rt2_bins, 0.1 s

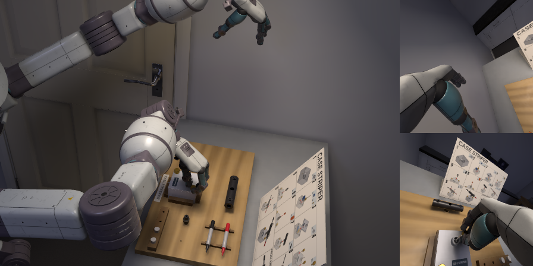R 773 -56 95, 3 -2 -100, 68 -74 4, 8, tips 21 44 153, 34 72 155, 9 73 155. L 940 195 477, -16 34 -93, -99 -4 16, 119, tips 21 14 152, 30 -130 154, 6 -130 154. Base. Camera 548 -1090 1157, 17 76 -63, 98 -17 6

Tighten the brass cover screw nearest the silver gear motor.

0 129 127 129 128 128 146 235 128 128 128 128 128 128 128 128 128 128 128 128 128 128 128 0 128 128 128 128 128 128 128 128 128 128 128 128
